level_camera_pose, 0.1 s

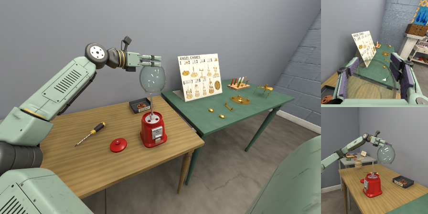R -39 105 565, 78 18 60, 63 -15 -76, 81. Base. Camera 519, 0 55 84, 100 0 0
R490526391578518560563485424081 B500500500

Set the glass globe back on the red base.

R490515384580517557559486421069
